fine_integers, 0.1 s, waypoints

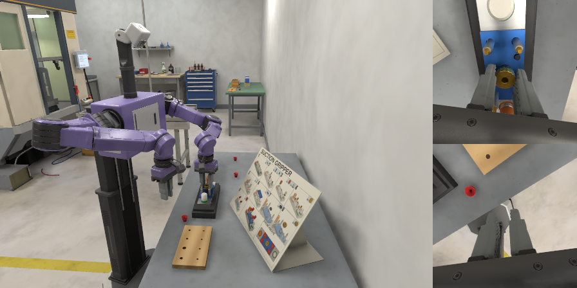R 388 -279 163, 0 0 -100, -10 -99 0, 18. L 444 -40 91, 0 1 -100, -100 -5 0, 27. Base. Camera 913 -1056 689, -36 87 -34, 93 37 -2
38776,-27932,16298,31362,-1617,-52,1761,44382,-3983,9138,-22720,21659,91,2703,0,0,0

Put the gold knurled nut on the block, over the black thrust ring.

38794,-27891,16272,31369,-1848,21,1761,44398,-3939,9164,-22791,21660,149,3703,18,0,4
